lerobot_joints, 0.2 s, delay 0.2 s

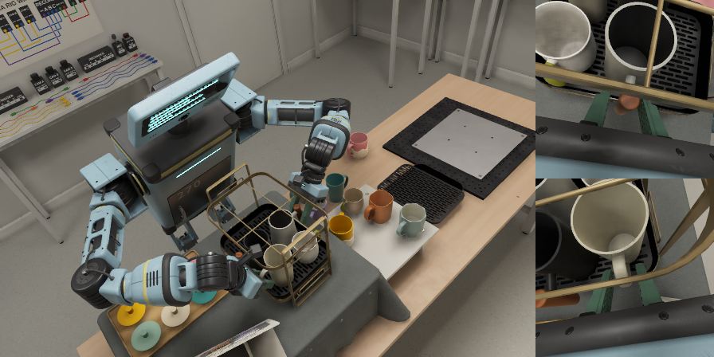R joints 115 36 -82 83 -65 75 -44, 562 -103 331, -1 56 -83, 100 2 0, 31. L joints 103 45 -67 108 -75 76 -27, 472 106 324, 1 -58 -82, -100 -2 -1, 37. Torso joints 445. Base. Camera 1084 -351 1237, -61 38 -69, 65 74 -16
{"right_j1.pos": 114.8, "right_j2.pos": 35.8, "right_j3.pos": -82.0, "right_j4.pos": 83.2, "right_j5.pos": -65.4, "right_j6.pos": 74.8, "right_j7.pos": -44.5, "right_grip.pos": 29, "left_j1.pos": 103.1, "left_j2.pos": 45.5, "left_j3.pos": -67.5, "left_j4.pos": 108.5, "left_j5.pos": -75.3, "left_j6.pos": 75.7, "left_j7.pos": -27.1, "left_grip.pos": 34, "t1.pos": 445.5, "forward.pos": 0.0, "left.pos": 0.0, "turn_left.pos": 0.0}

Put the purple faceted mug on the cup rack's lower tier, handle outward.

{"right_j1.pos": 115.7, "right_j2.pos": 36.8, "right_j3.pos": -81.3, "right_j4.pos": 83.0, "right_j5.pos": -64.7, "right_j6.pos": 76.4, "right_j7.pos": -45.0, "right_grip.pos": 29, "left_j1.pos": 103.6, "left_j2.pos": 46.4, "left_j3.pos": -66.7, "left_j4.pos": 108.3, "left_j5.pos": -74.1, "left_j6.pos": 76.8, "left_j7.pos": -27.7, "left_grip.pos": 34, "t1.pos": 445.5, "forward.pos": 0.0, "left.pos": 0.2, "turn_left.pos": 0.0}
